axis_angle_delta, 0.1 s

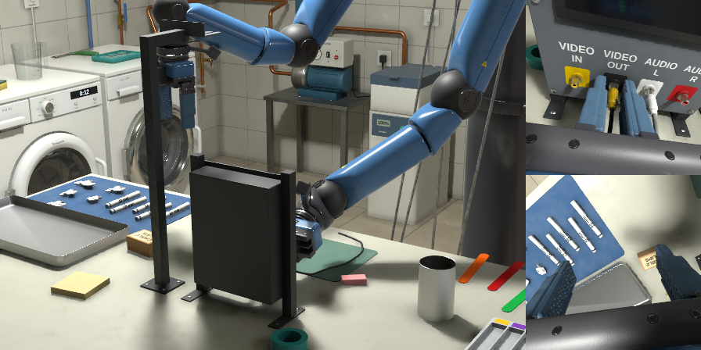R 615 -224 240, 0 0 -100, 0 100 0, 94. L 660 189 63, 88 39 -26, 40 -92 0, 19. Base. Camera 1360 1335 662, -50 -81 -31, -85 53 -2

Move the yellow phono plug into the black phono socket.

right position: 0.0 0.0 0.0
left position: -0.2 -0.1 0.0; rotation: 0.54 -0.79 0.30 0.2; gripper: 3.4
base: 0.0 0.0 0.0
